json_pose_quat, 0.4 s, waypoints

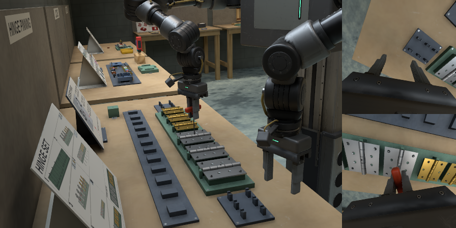R 343 -190 114, -1 0 -100, 6 -100 0, 15. L 465 306 104, 0 0 -100, -1 -100 0, 66. Base. Camera 1050 781 514, -51 -80 -31, -83 55 -6
{"right": {"position": [0.343, -0.190, 0.114], "rotation": [0.001, -1.000, -0.030, 0.004], "gripper": 0.015}, "left": {"position": [0.465, 0.306, 0.104], "rotation": [0.000, 1.000, -0.003, -0.001], "gripper": 0.066}, "base": [0.000, 0.000, 0.000]}

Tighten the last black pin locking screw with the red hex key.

{"right": {"position": [0.345, -0.190, 0.112], "rotation": [0.002, -0.928, 0.372, -0.001], "gripper": 0.000}, "left": {"position": [0.466, 0.306, 0.104]}}
